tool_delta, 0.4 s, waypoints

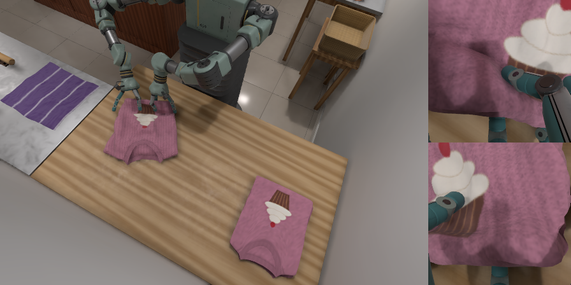R -336 975 682, 19 71 -68, -64 61 46, 96, tips 0 -51 147, 88 51 135, -13 8 147. L -224 969 680, -18 89 -41, -53 -44 -73, 59, tips 0 11 148, 79 -46 142, -6 -8 147. Base. Camera 1003, 6 89 45, 100 -7 0

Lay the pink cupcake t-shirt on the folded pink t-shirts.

R495494503500500500501t500501500i500500500m500500500 L500500500500500500485t500495498i500500500m501505499 B500500500
